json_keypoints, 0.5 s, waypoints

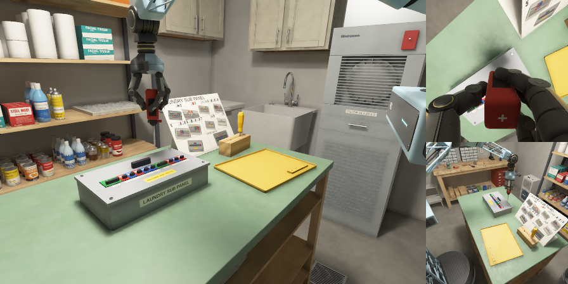R 888 -22 281, -1 -2 -100, -76 -65 3, 35, tips 0 -26 174, 30 5 177, 0 32 177, -30 0 176. Camera 252 626 424, 47 -82 -31, -86 -50 1
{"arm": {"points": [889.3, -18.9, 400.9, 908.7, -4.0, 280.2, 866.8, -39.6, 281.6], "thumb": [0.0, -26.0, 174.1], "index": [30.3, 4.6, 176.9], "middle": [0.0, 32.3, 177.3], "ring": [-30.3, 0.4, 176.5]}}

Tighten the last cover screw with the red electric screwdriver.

{"arm": {"points": [875.3, -82.5, 404.3, 889.0, -72.8, 283.8, 857.9, -99.2, 285.0], "thumb": [0.0, 0.7, 162.6], "index": [30.3, -0.2, 174.5], "middle": [0.0, -2.1, 163.5], "ring": [-30.3, 1.0, 176.7]}}
